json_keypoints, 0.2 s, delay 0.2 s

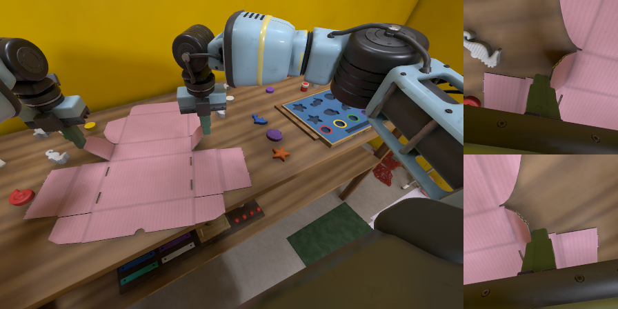R 617 -133 59, 1 -1 -100, -26 -97 1, 0. L 696 183 60, 1 0 -100, -25 -97 0, 0. Base. Head -24 48. Camera 216 -32 405, 61 -27 -74, -41 -91 0
{"right": {"points": [616.2, -131.7, 179.3, 619.4, -123.0, 59.2, 614.3, -142.3, 59.3]}, "left": {"points": [695.0, 182.5, 180.1, 693.6, 172.9, 60.1, 698.6, 192.3, 60.1]}, "base": [0.0, 0.0, 0.000], "head": [-0.418, 0.837]}

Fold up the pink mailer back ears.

{"right": {"points": [631.0, -72.2, 181.7, 634.3, -62.8, 61.7, 629.2, -82.2, 61.7]}, "left": {"points": [681.1, 122.5, 181.7, 679.1, 112.3, 61.7, 684.1, 131.7, 61.7]}, "base": [0.0, 0.1, 0.000]}
